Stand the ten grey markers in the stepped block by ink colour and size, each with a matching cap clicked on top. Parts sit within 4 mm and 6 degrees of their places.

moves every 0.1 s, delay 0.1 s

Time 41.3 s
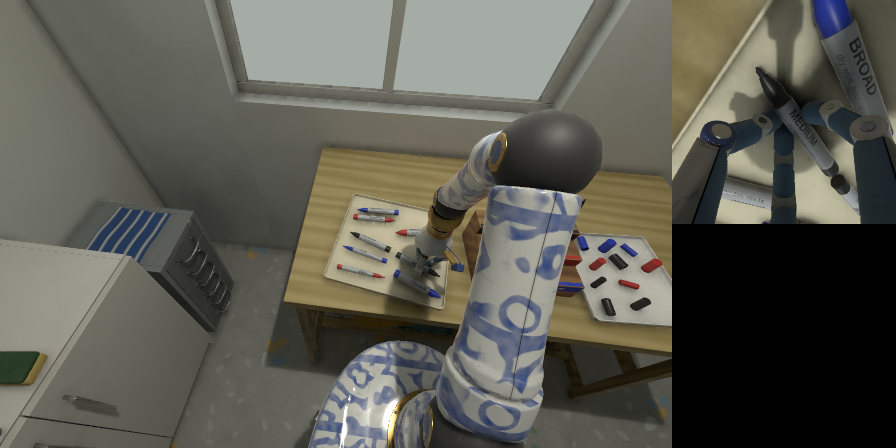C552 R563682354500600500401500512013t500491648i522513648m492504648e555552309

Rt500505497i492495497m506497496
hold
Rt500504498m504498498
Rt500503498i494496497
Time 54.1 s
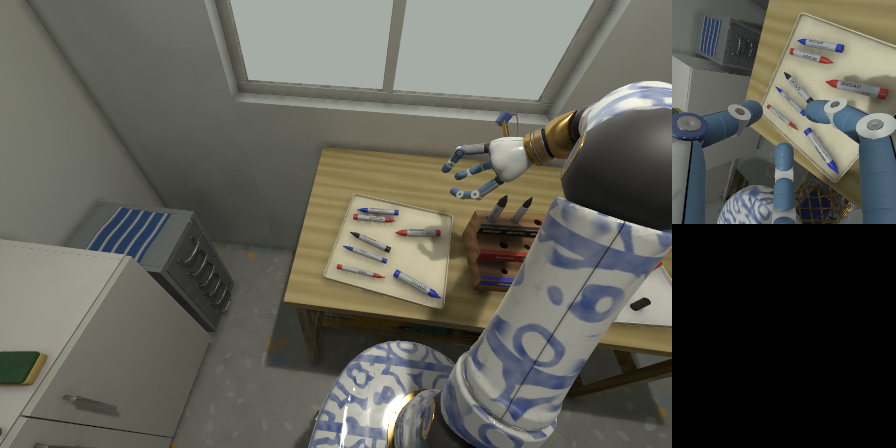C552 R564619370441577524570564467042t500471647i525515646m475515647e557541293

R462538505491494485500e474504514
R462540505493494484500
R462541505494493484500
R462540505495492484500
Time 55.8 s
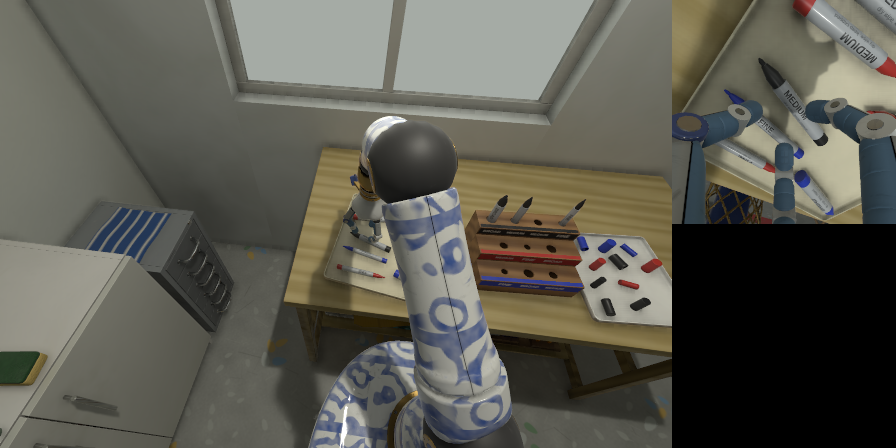C552 R524671374500600500599500489042t500471647i525515646m475515647e522557312

R500508499
R500516499500501500500
R500520499
R500519500
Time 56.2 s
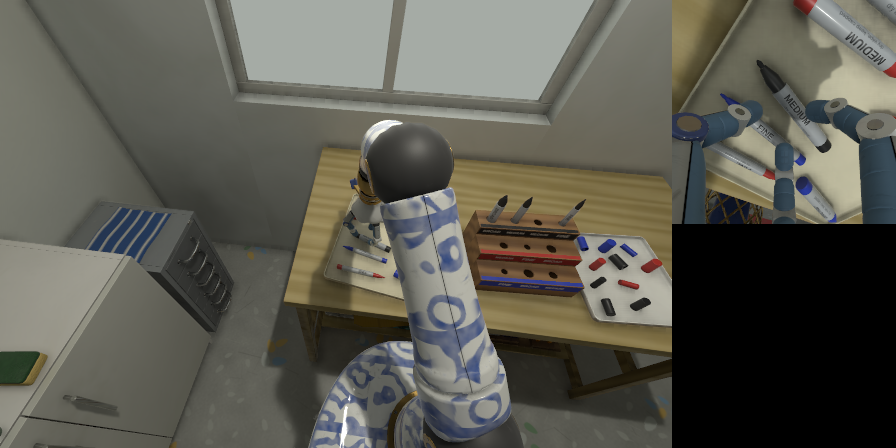C552 R524676374500600500599500489042t500471647i525515646m475515647e521559314

R500517500
R500515500
R500509499
hold
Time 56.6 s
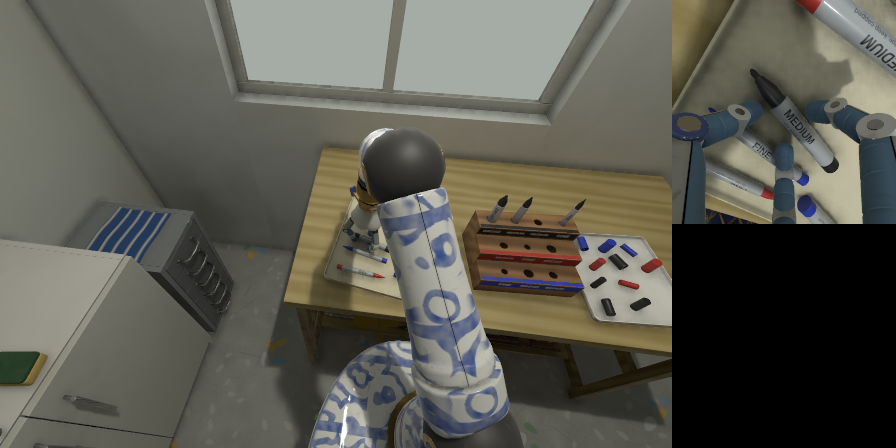C552 R524682374500600500599500489042t500471647i525515646m475515647e521562317

hold
R500499500t500503500i498499500m502498500
Rt500505500i496498500m504497500
Rt500505500m504497500
Rt500505500i496498500m505498500
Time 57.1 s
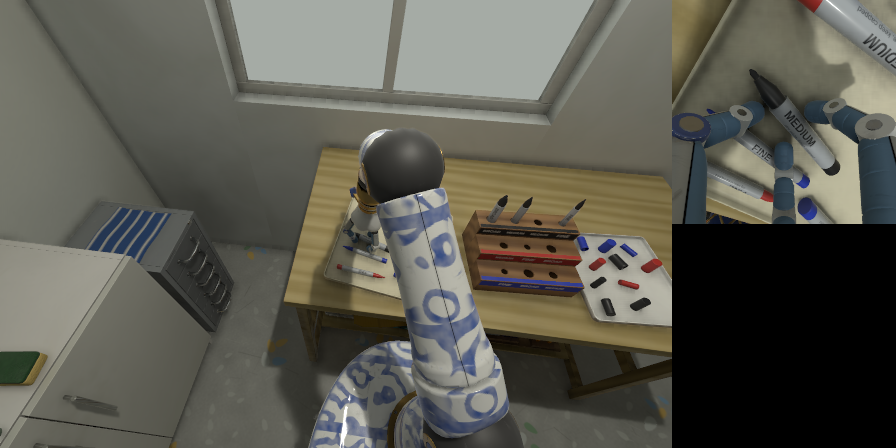C552 R524682374500600500599500489036t500475647i523513646m478513647e521562317

Rt500505500i496498500m505498500
Rt500505500i496498500m505498500
Rt500505500i496497500m505497500
Rt500505500i501500500m504497500
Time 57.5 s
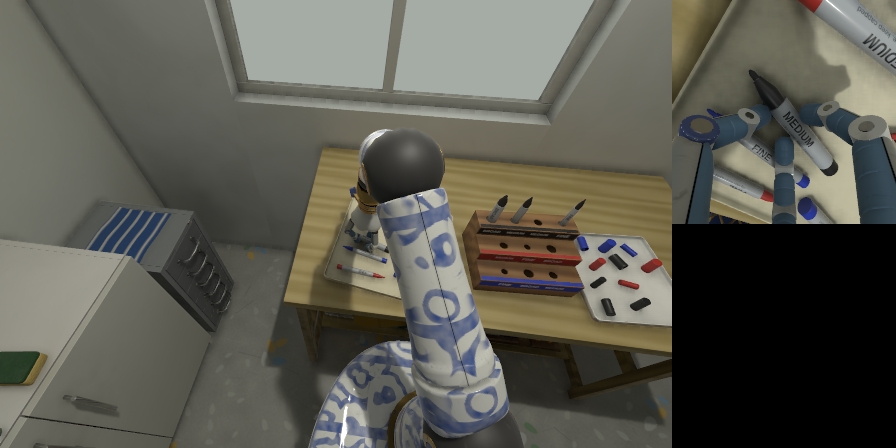C552 R524682374500600500599500489026t500480647i520512647m483510647e521562317

R500500500t500506500m505497500
Rt500507499m505497499
Rt500507499m505497499
Rt500506499m504497500
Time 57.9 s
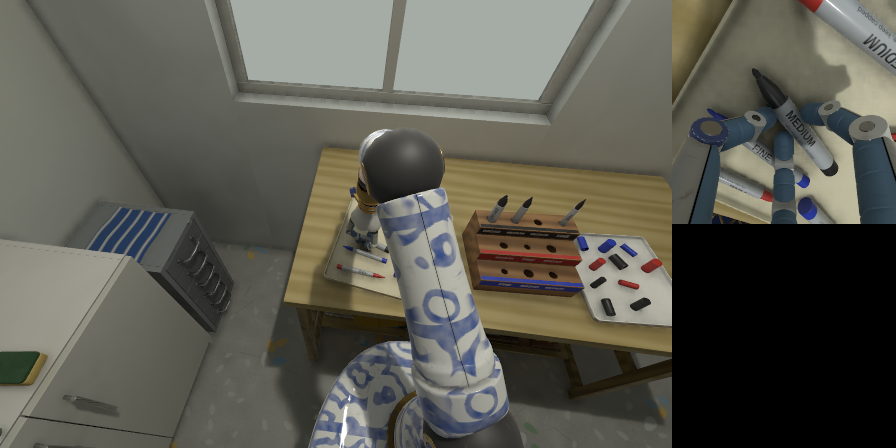C552 R524682374500600500599500489019t500486647i522513647m488507646e521562317

Rt500506499m504498500
Rt500506499m504498500
Rm505498500
Rt500505500m505497500
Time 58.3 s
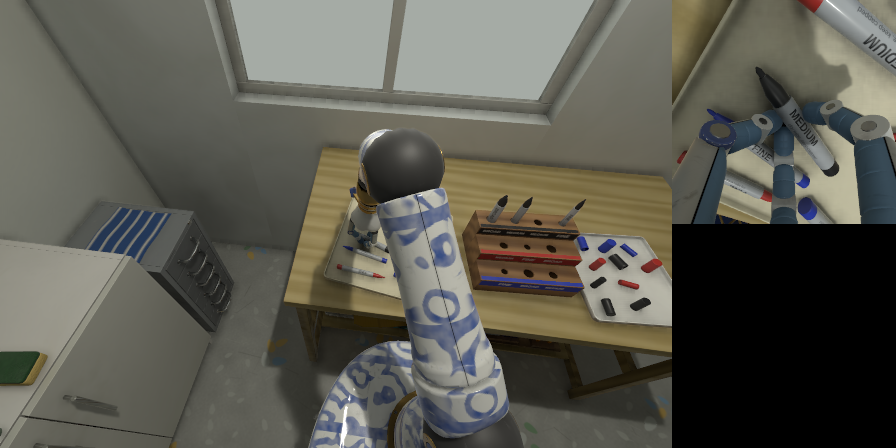C552 R524682374500600500599500489013t500491647i523514647m492504647e521562317

Rt500503499i495496498m503498498
Rt500504497i492495497m505497496
hold
hold
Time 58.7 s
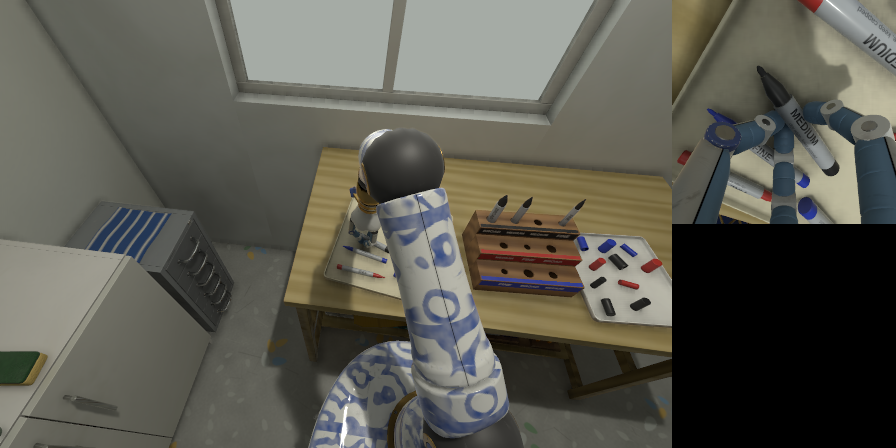C552 R524682374500600500599500489012t500492647i522514647m494503647e521562317

Rt500503499i494496498m503499498
hold
hold
R500495500
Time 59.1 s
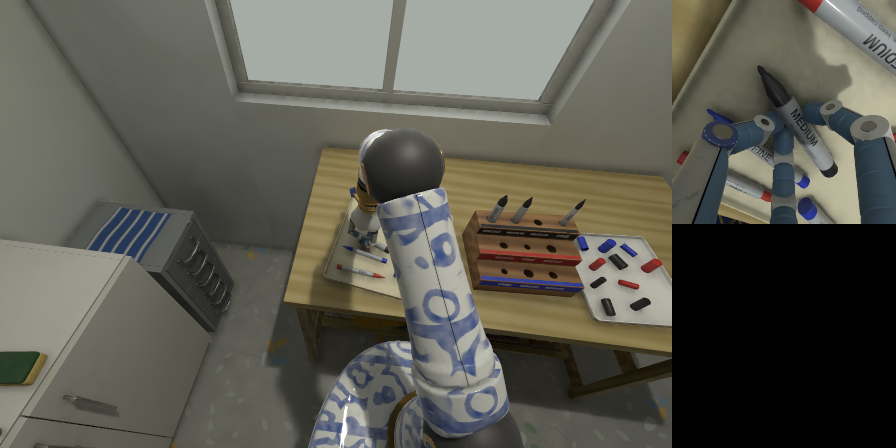C552 R524682374500600500599500489012t500492647i522514647m493503646e521562317

R500488500
R500477500
R500467500
R501459500
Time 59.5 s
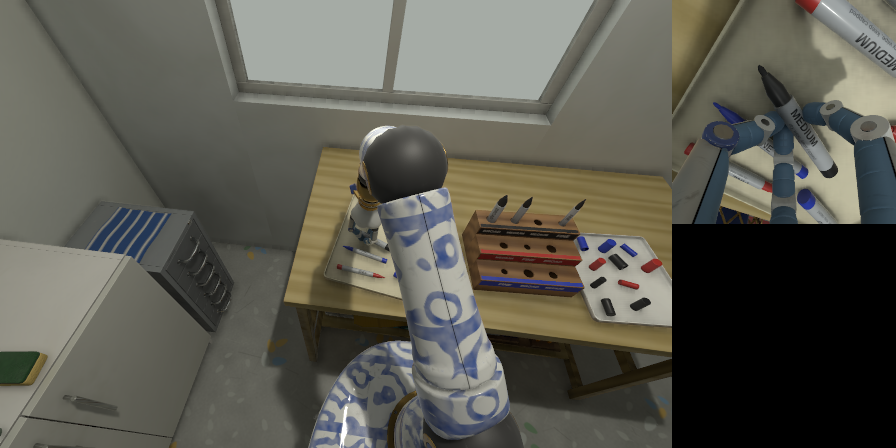C552 R524675374500600500599500489012t500492647i522514647m493504646e521558313

R503456500500501501500
R509453500500503504500
R517454499501506508500t500504498i494495497m504498497
R526455499502509511500i493495497m505498497
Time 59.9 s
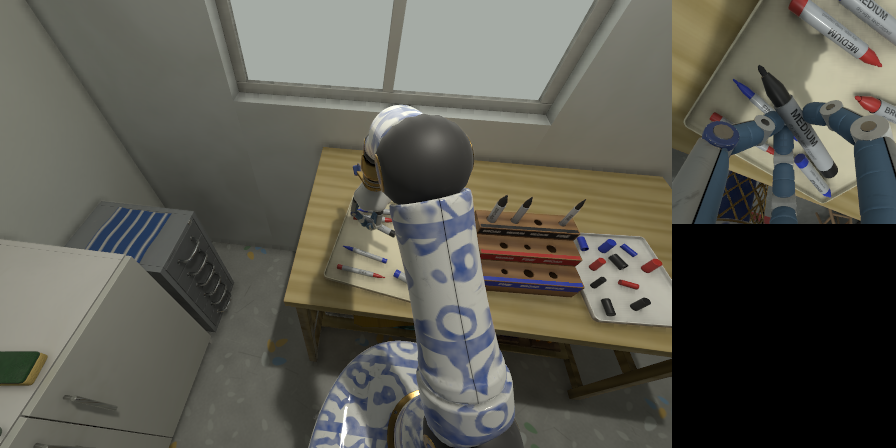C552 R526657374496600501599504486012t500492647i522514647m493503646e527549305

R533456498502511513500
R537458498503511513500
R539458498504511513500
R539458497506511512500
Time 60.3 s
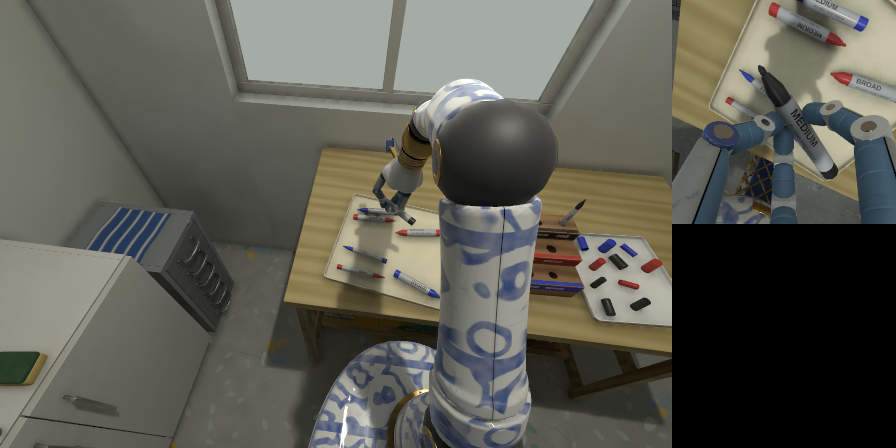C552 R539639373479597508593522472011t500492647i522514647m493503646e539541296

R539458497506512512500t500503498i494496497m504498498
R539459497507512512500
R540462498508511513500i495496498
R540471497509511512500i494496498
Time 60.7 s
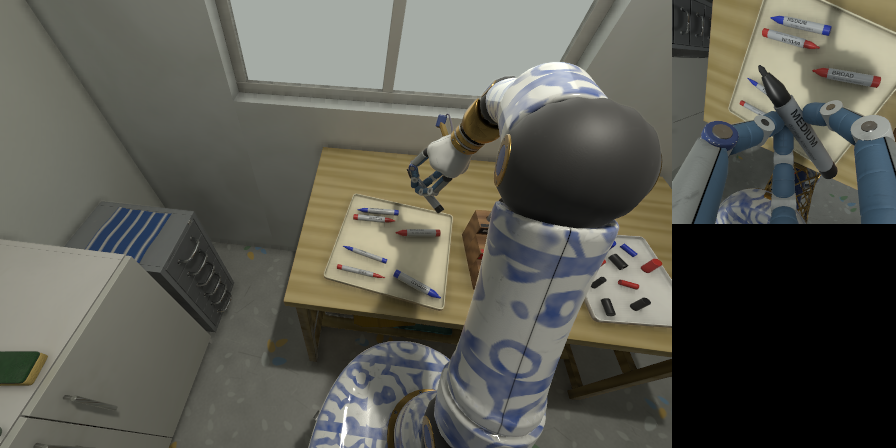C552 R555622372465591522582541460012t500492646i522514647m493503646e547537288

R541481497510511512500t500503499i495496498
R541490497511510512500
R542497497512510511500
R542501496513510510500
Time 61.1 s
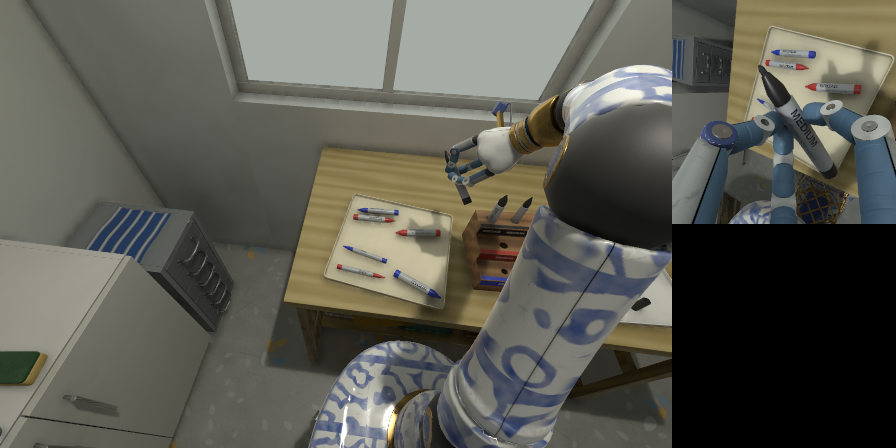C552 R572614371455579541567560456012t500492646i522514647m493503646e554537285

R541501496515509509500
R541501496516509508500
R540502497516509507500
R540502497516510506500
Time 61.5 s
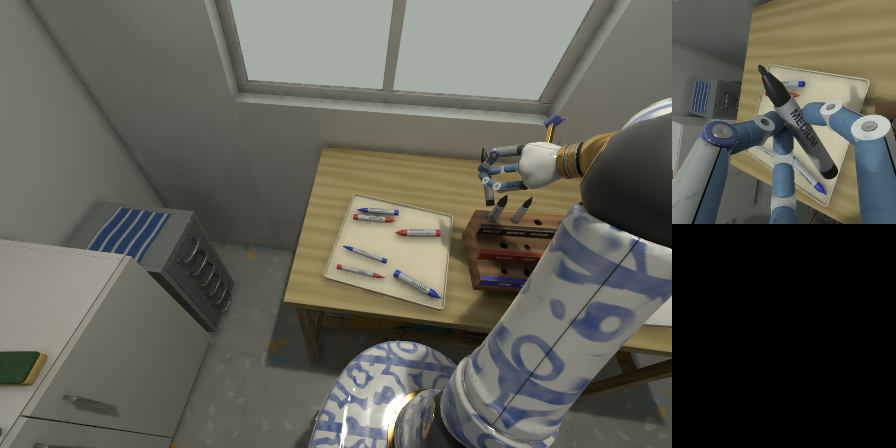C552 R589614370453563562553576463012t500492647i522514647m493503646e563539286

R540502497516510504500
R540501496516510503500
R540501497517510502500
R540501497517510501500e522513507
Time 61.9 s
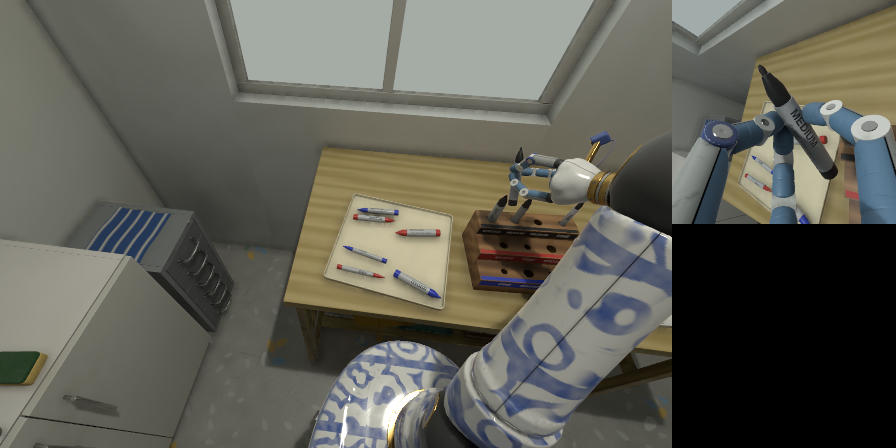C552 R605614369460543581544586475012t500492647i522514647m493503646e572543287

R540502497517511500500
R539503497516511499500t500504498i493495498
R538506497516511499500m505498498
R534513497516512497500
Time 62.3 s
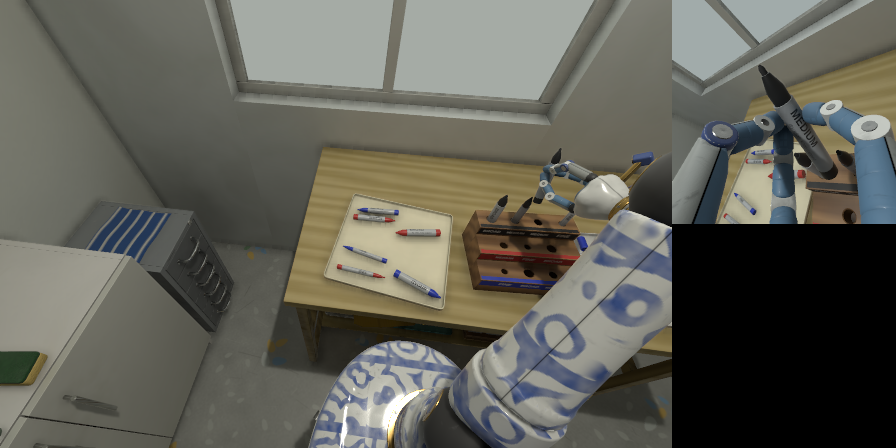C552 R624615368475520595542590492011t500492646i522514647m493503646e582549290

R527520498516512496500
R518530498514511496500
R510538500511509497500
R503538500507506499500t500503499i495496498m503499498
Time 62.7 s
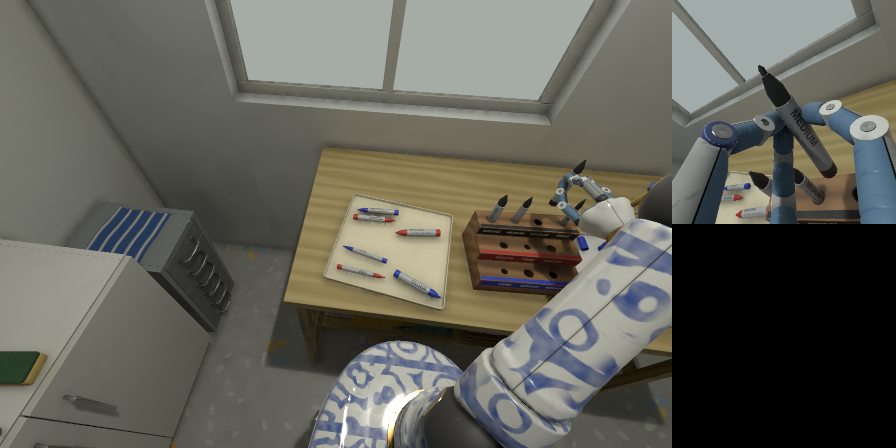C552 R633624368489504599546589502011t500492646i522513647m493503646e592559294

R500533500503503500500
R500523500e508516510
R500515500
R499506500
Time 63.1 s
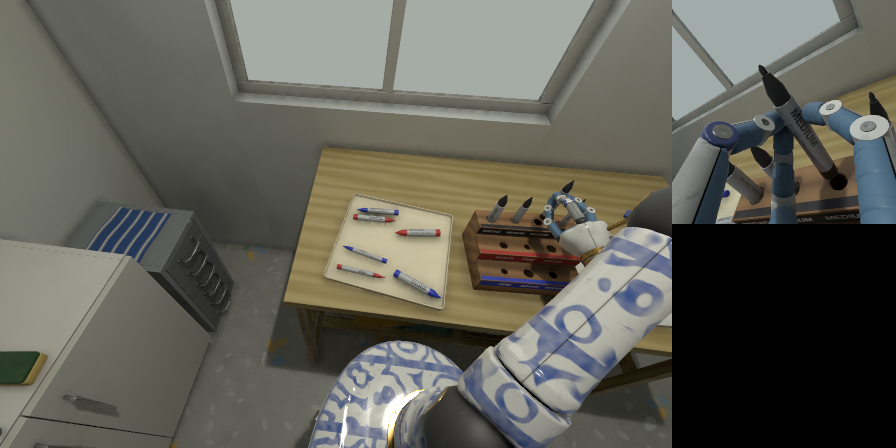C552 R633636368493500600547588504012t500492647i522514647m493503646e597567298

hold
hold
R500500500
hold
R501502500502500500500
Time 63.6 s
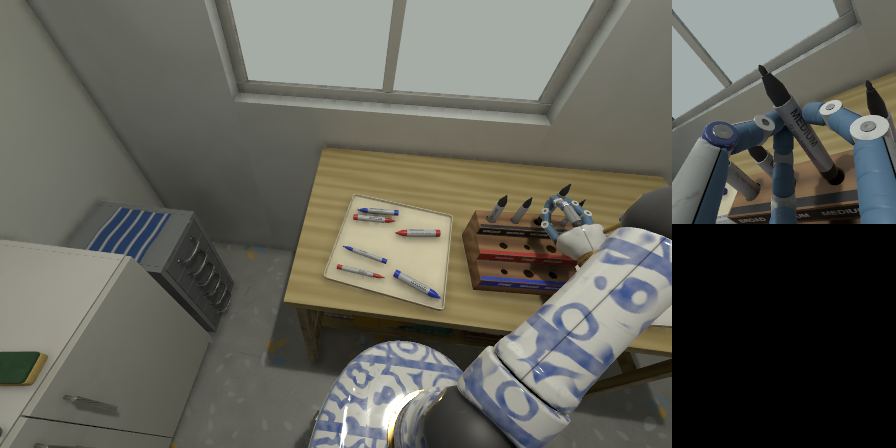C552 R633637368493500600547588504012t500492647i522514647m493503646e597567298

R501504500503500500500
R501506500
R500506500
R499506500
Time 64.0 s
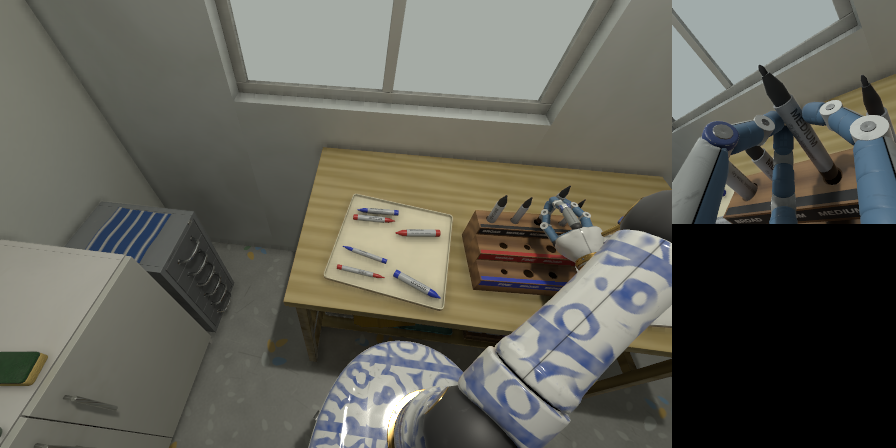C552 R634639368492497600547588506012t500492647i522514647m493503646e599570299

R500506500
R500506500
R500506500
R499505500
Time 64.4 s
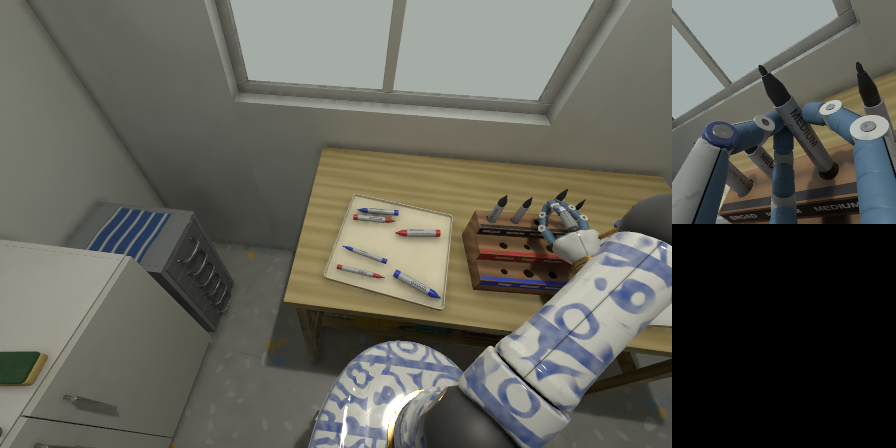C552 R633641368492497600547588506012t500492647i522514647m493503646e600572299

R500505500
R500506500
R500506500
R500506500
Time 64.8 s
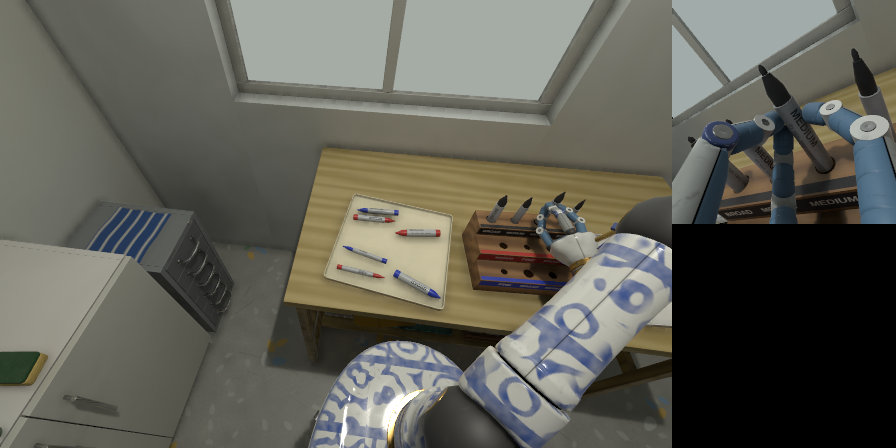C552 R633644368492497600547588506012t500492647i522514647m493503646e601574300

R500505500
R500506500
R500506499
R500506499
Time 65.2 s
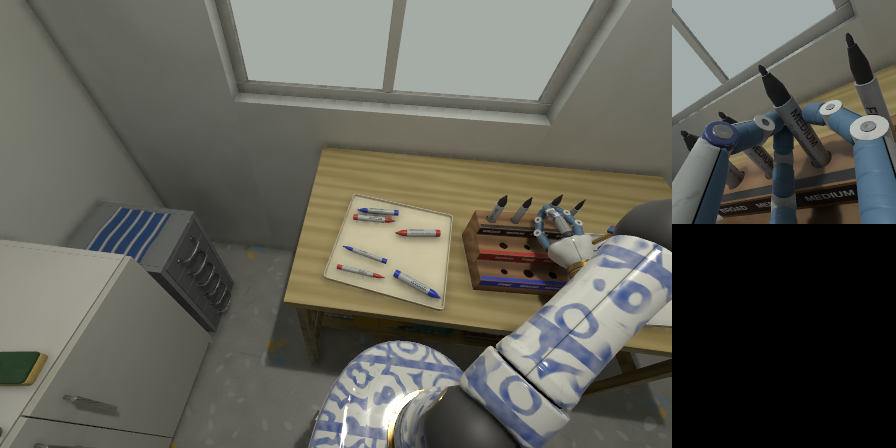C552 R633646368492497600547588506012t500492647i522514647m493503646e602576300

R500505500
R500506500
R500506500
hold
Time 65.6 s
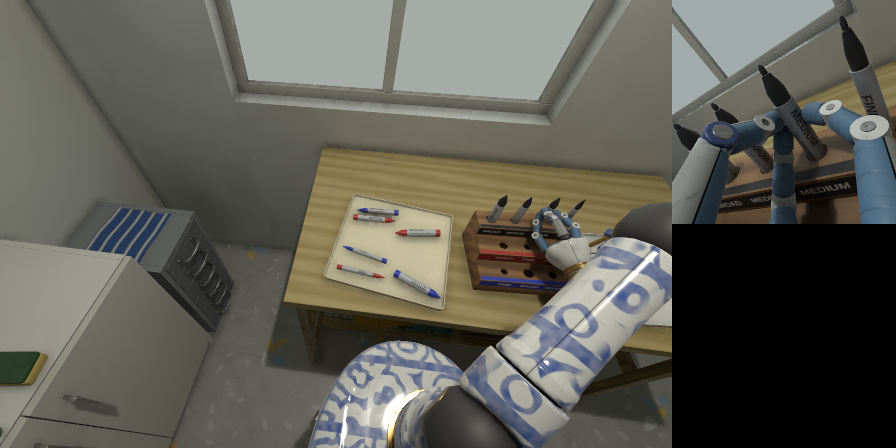C552 R633649368492497600547588506012t500492647i522514647m493503646e603578301

hold
hold
R500499500t500501499m502500499
R500498500t500493500i498498499m495504500
R500497500t500485500i500499499m487508501
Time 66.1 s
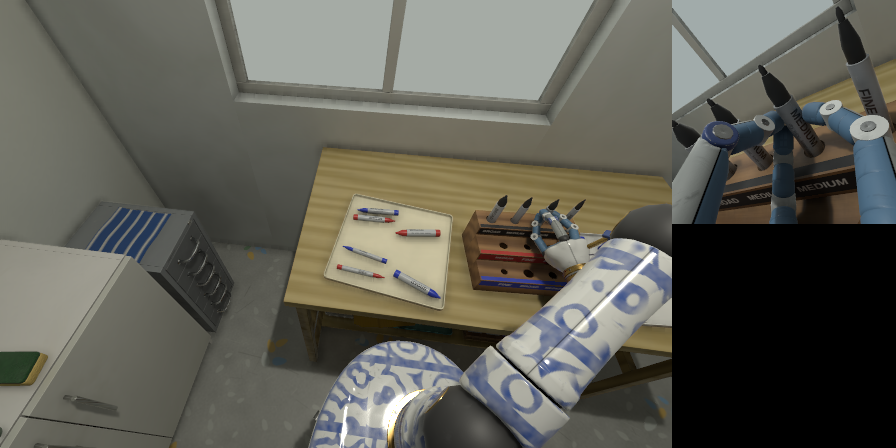C552 R633649368492497600547588506012t500491647i522513647m493503646e602578301

R501497500t500483500i501500499m485510501
R501496500t500487500m487508501
R501495500t500494500
R501495500t500499500m494504500
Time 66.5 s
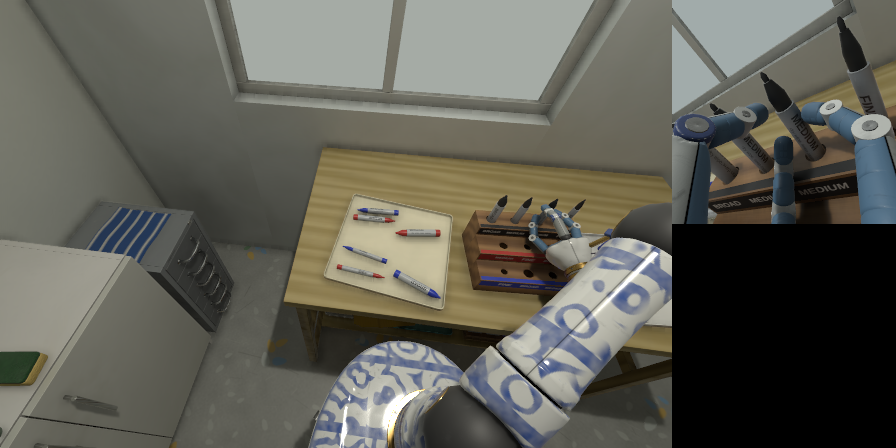C552 R634648368492497600547588506035t500473647i522513646m480511646e602577300

R501495500m496503500
Rm499501500
Rm501499500
hold
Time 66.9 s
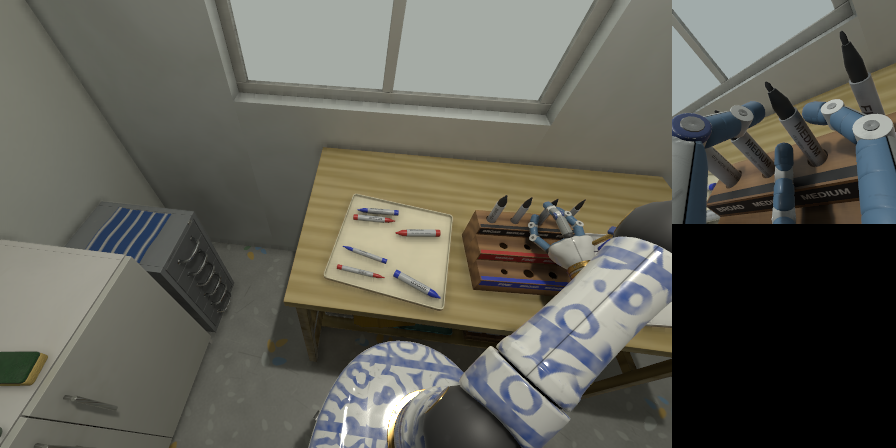C552 R634646368492497600547588506038t500473647i523513646m476514647e602576300

hold
R500499495
R501497489
R502494484
R501489482
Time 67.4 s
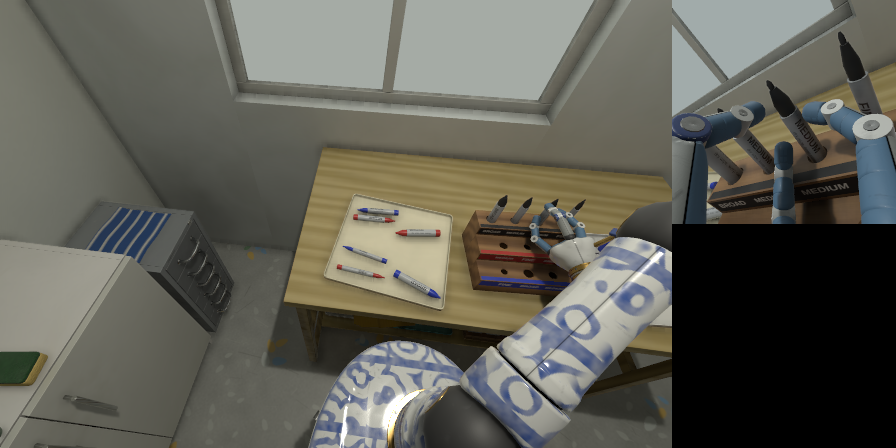C552 R634645365493497600547588506037t500473647i523513646m476513646e602574298

R499481487499498499500
R497471495497496498500e485476494
R493461501493492497500e477468494
R489457504489488496500t500497500i503501500m498502500e473465492
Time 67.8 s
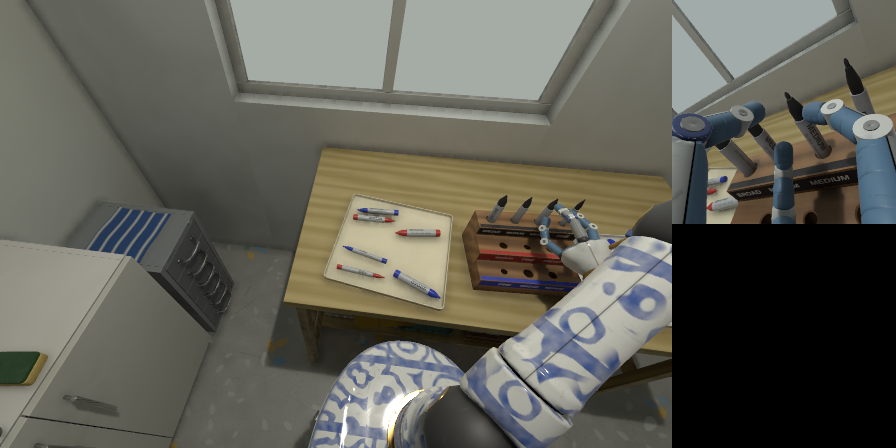C552 R633636361489501599548588505037t500473647i523513646m477513646e597565295

R486461505488485495500t500495500i505503500m496503500
R484472506488485494500
R483484507488485492500
R482492506489485491500
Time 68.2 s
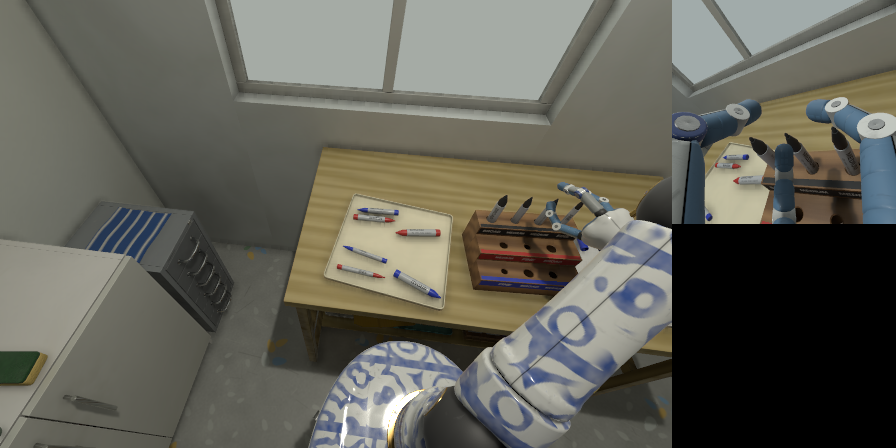C552 R626622363468521592555583500047t500469647i527516646m473516647e587554293

R482497506490485491500
R483499507490485491500
R482499507490485490500
R482498507491485489500
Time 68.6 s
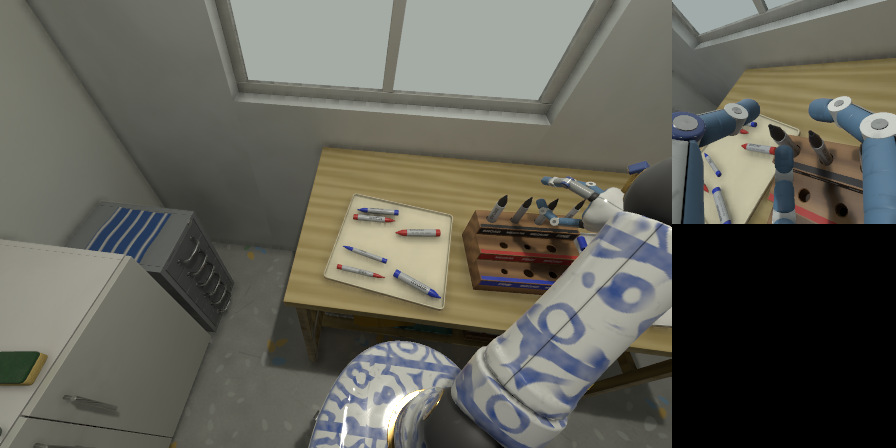C552 R619622365455537581564576501047t500468647i528516646m473516647e583553295

R482498507492485488500
R482499507493485488500
R482499506494485488500
R481499506494485488500
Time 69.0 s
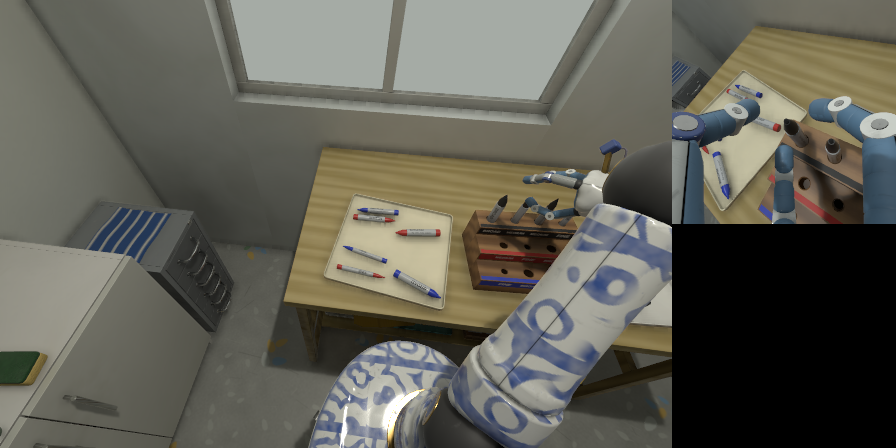C552 R612622367447554565576565508048t500468647i528516646m473516647e578552298

R482499507495485488500
R481499507496484488500
R482498506497484488500
R481498506497484487500
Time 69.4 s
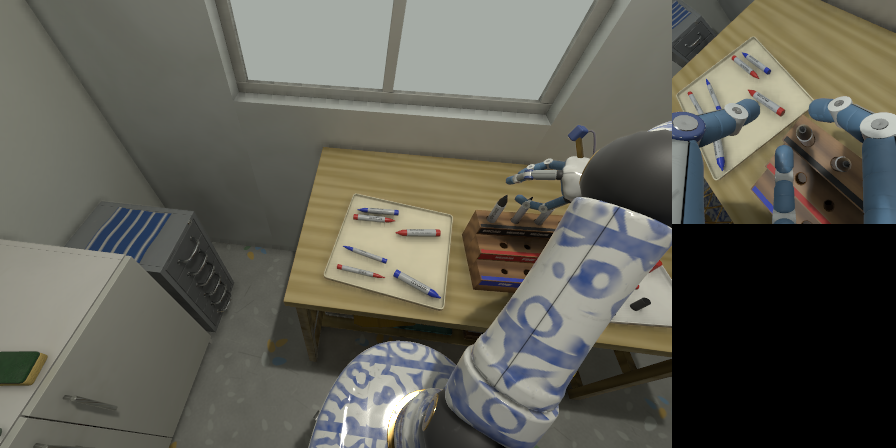C552 R604622370445567549583552522048t500468647i528516646m473516647e573551300

R481499507498484487500
R481499507498484488500
R481499506499484489500
R481499506500484489500
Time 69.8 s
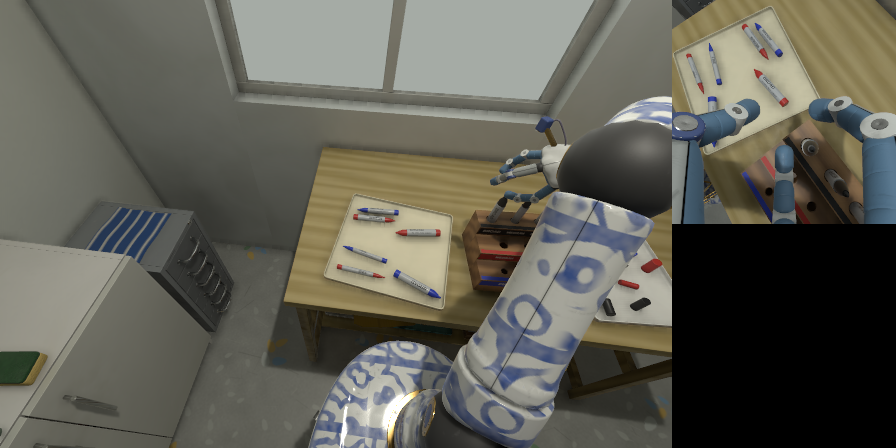C552 R596622372449579532583536542048t500468647i528516646m473516647e567550302

R481499506500483489500
R481499506500483489500e483500507
R481500506500483489500e483500506
R480500506500483489500
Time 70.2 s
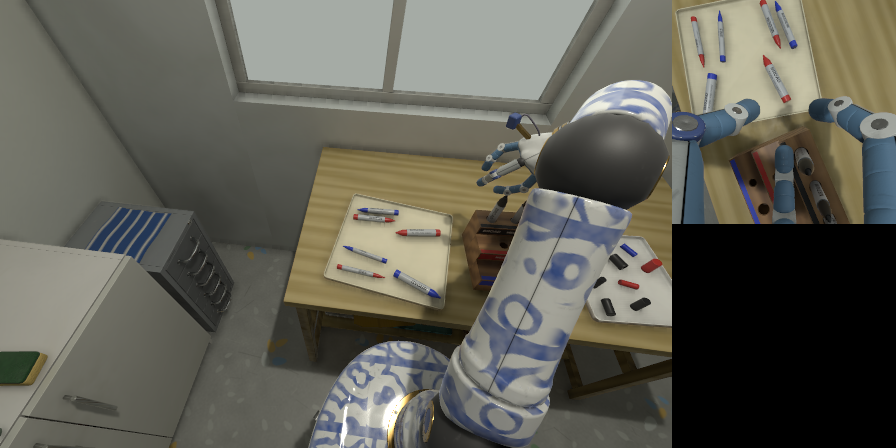C552 R588622374456587521575524562048t500468647i528516646m473516647e561549305

R481499506501483490500
R481500506501482490500
R481505506501482490500
R481512506501482490500
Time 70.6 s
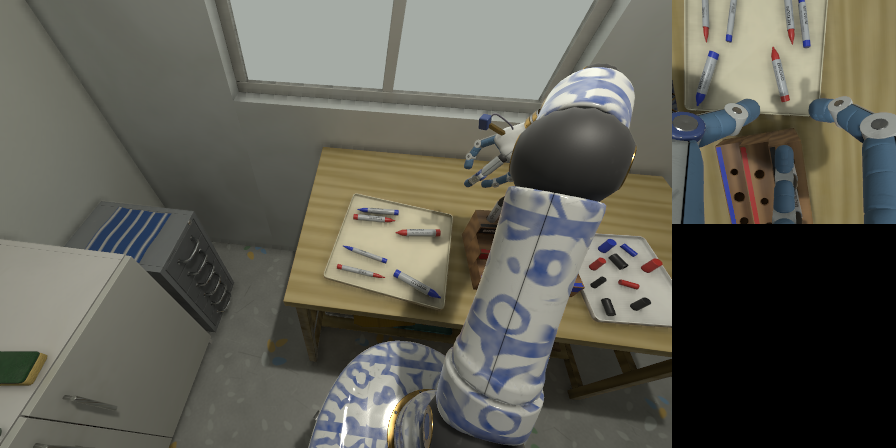C552 R580623377465593511559513579048t500468647i528516646m473516647e555549306

R481522506501483491500
R481532506500482491500
R480540506500482491500
R481544506501482490500
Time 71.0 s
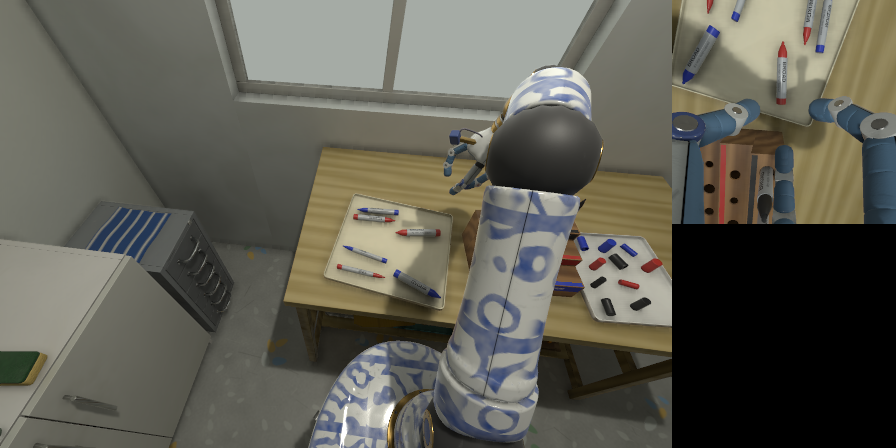C552 R574633379474596505541507591048t500468647i528516646m473516647e550551309

R480545505501482490500
R480545505501482491500
R481545506501483491500
R483545505501483490500
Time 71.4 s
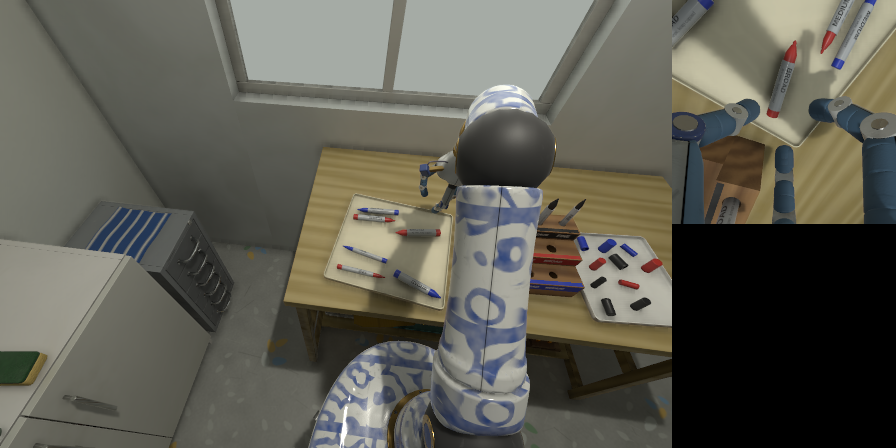C552 R566652381486599500516502599048t500468647i528516646m473516647e544556315

R486541504501484490500
R489534502502487492500e483512510
R494524501501491495500
R498515500
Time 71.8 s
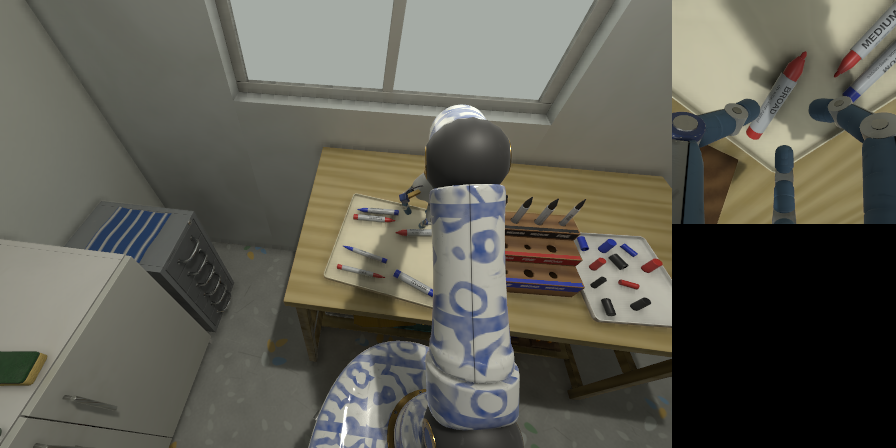C552 R561668383499600500495500600048t500468647i528516646m473516647e538561319

R500507500
R500502500501500500500
hold
hold
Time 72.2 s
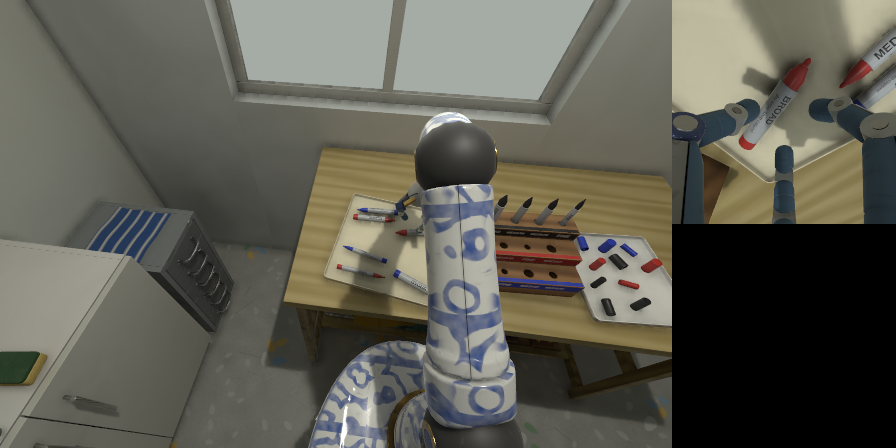C552 R561671383500600500493500600048t500468647i528516646m473516647e537562320

R502508500
R503516499
R502519499
R501518499
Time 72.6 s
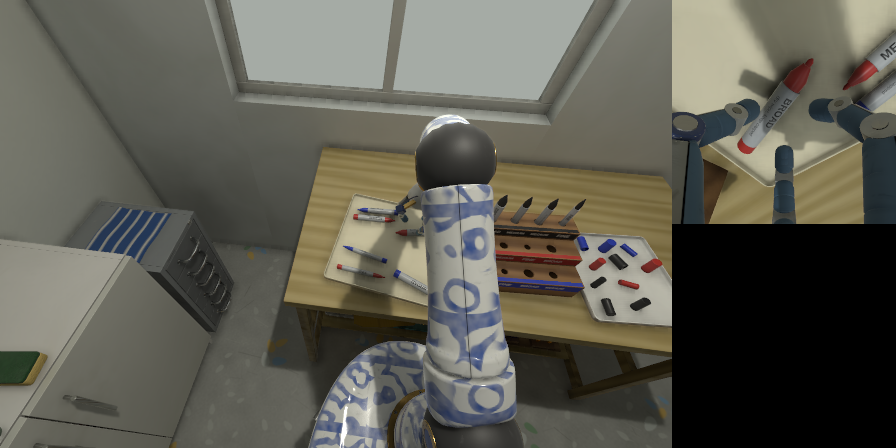C552 R562675383500600500493500600048t500468647i528516646m473516647e538565322

R500517500
R500515500
R500509500
hold
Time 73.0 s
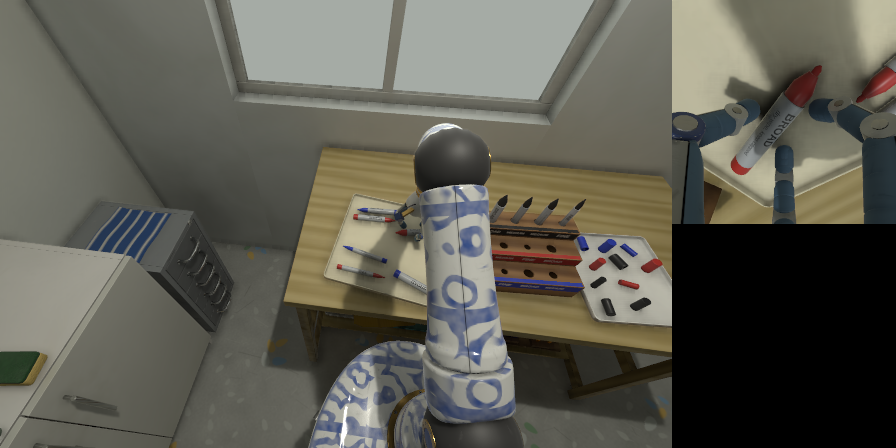C552 R562682383500600500493500600048t500468647i528516646m473516647e539568324

hold
Rt500503500i498499500m502498500
Rt500505500i496498500m504497500
Rt500505500
Rt500505500i496498500m504498500
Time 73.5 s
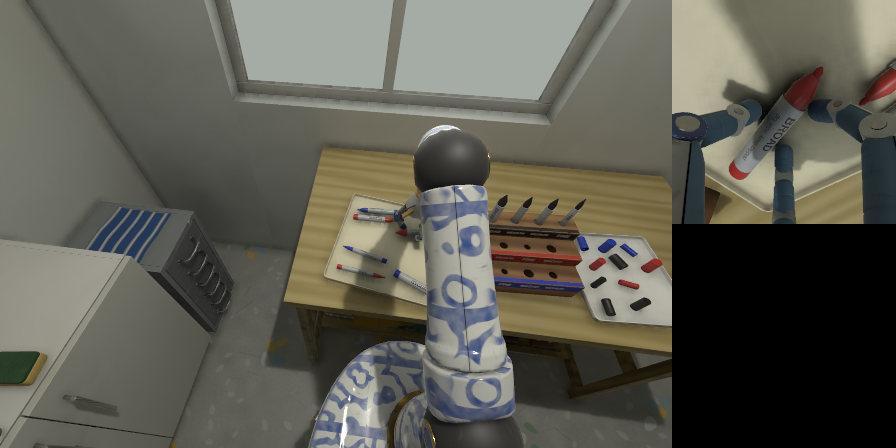C552 R562682383500600500493500600041t500472647i525515646m475514647e539568324

Rt500505500i496498500m504498500
Rt500505500i496497500m504498500
Rt500505500i496497500m504498500
Rt500500499i496497500m504497500
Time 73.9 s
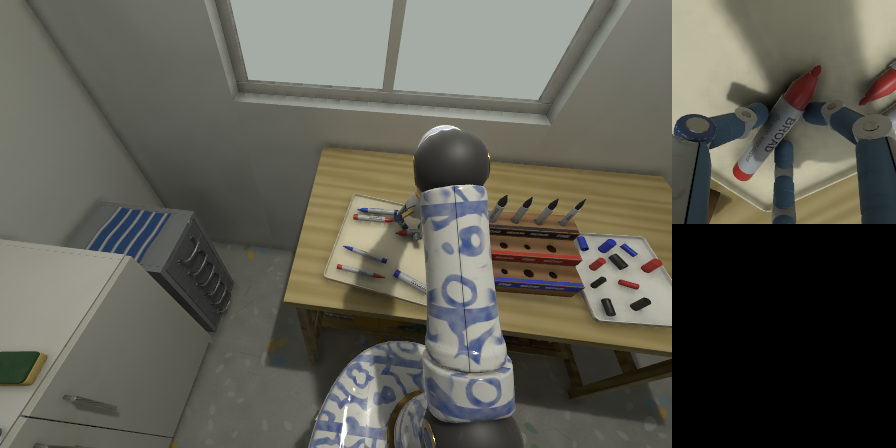C552 R562682383500600500493500600032t500477647i522513647m479512647e539568324

Ri495497500m500499500
Ri495496500m499500500
Ri495496500
Rt500500501i494496499
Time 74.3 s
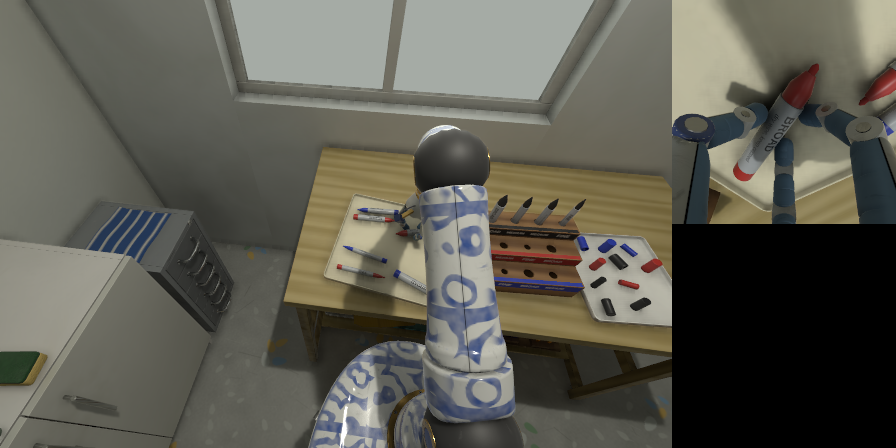C552 R562682383500600500493500600030t500475646i518511648m480512647e539568324

Ri494496499
Ri494495499
Rt500501499i494496499
Ri494495499
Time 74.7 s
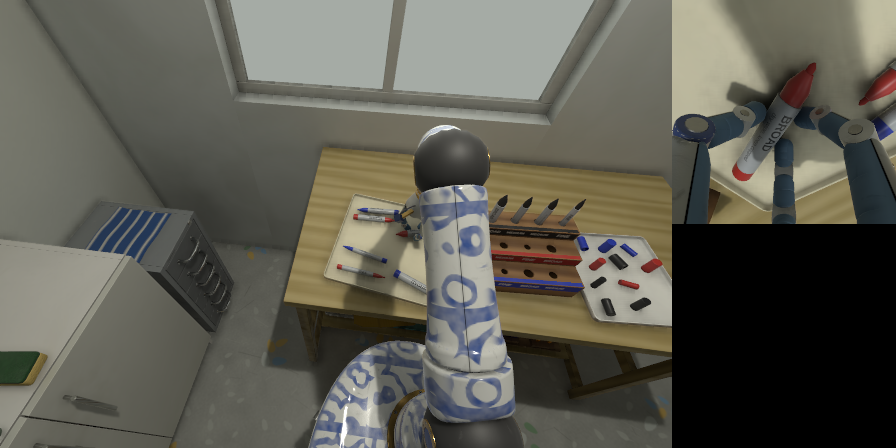C552 R562682383500600500493500600028t500474648i513509648m479512647e539568324

Ri493495499
Ri493495499
Ri493494498
Rt500503499i495495497m503498499
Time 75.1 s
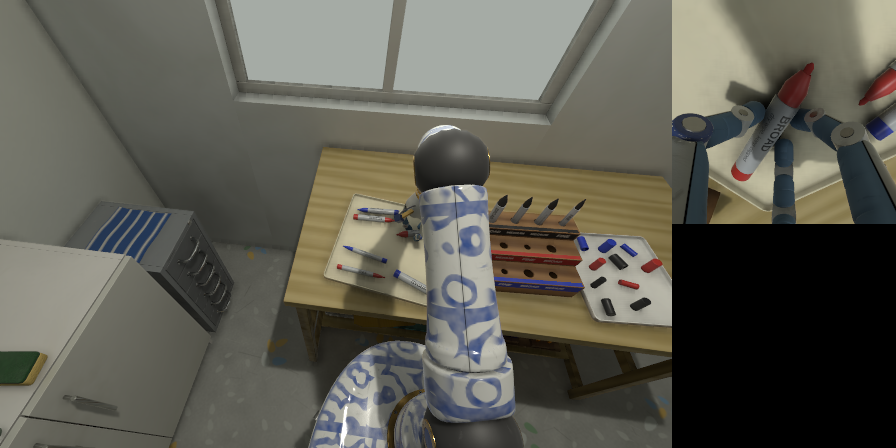C552 R562682383500600500493500600026t500473647i510508649m479512647e539568324

Rt500507498i492493494m507496497
Ri492493494m507496497
hold
hold
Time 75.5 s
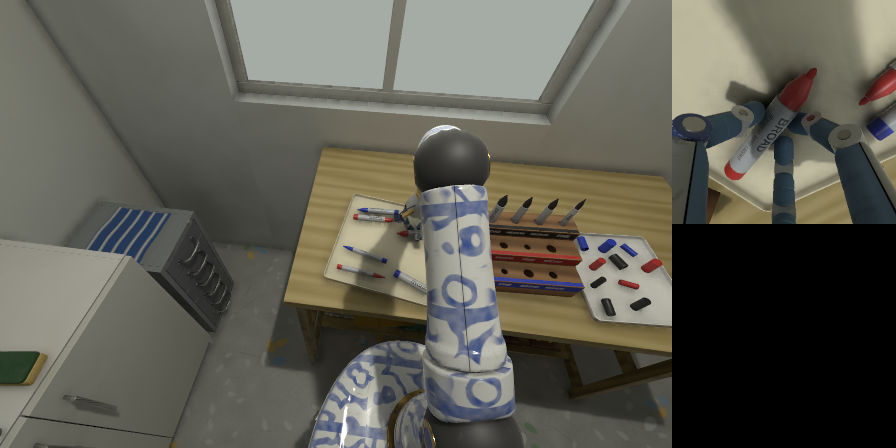C552 R562682383500600500493500600019t500473647i506508647m485508644e539568324

hold
hold
R500494500
R500487500
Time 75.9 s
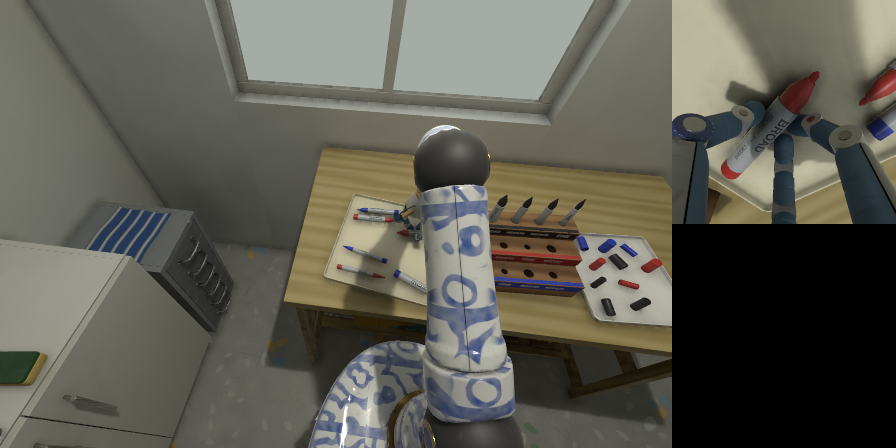C552 R562681383500600500493500600019t500473647i505508647m486508644e539567324

R500476500
R501467500499499499500
R503459499498496498500
R505455498497493497500
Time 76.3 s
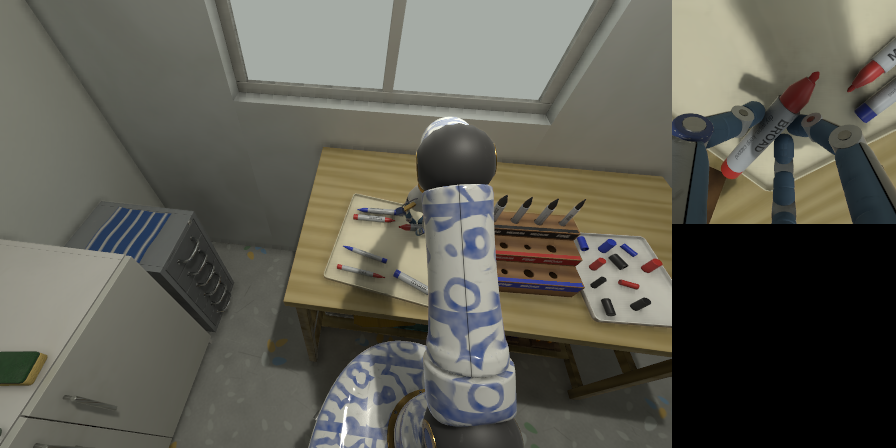C552 R562671383501600500492500600019t500473647i505508647m486508644e538561319

R508453497495488495500
R512453495494485493500
R514453495493483492500
R515453494492483493500e496492492
